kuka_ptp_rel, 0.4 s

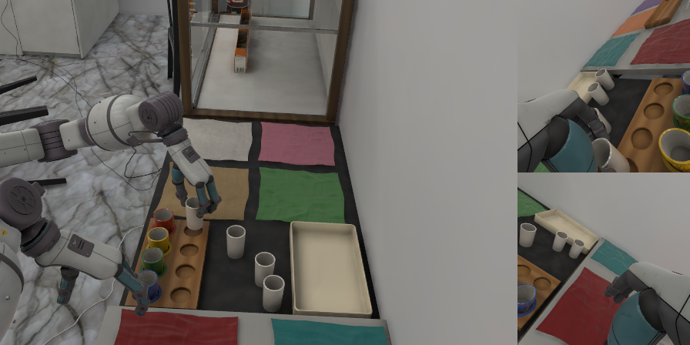R joints 136 37 -81 126 68 -96 87, 636 -9 188, 0 0 -100, 100 0 0, 119, tips 21 -14 152, 30 130 154, 6 130 155. L joints 83 59 -25 105 77 -82 -5, 751 370 106, 1 0 -100, -83 56 -1, 38, tips 21 -28 153, 30 -86 155, 6 -86 155. Torso joints 286. Base. Camera 903 -613 927, 1 81 -58, 100 3 5

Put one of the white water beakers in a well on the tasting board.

L: PTP_REL {A1 -1.45, A2 0.52, A3 0.28, A4 0.74, A5 -0.10, A6 1.00, A7 0.06}
L: GRIP(23.2)
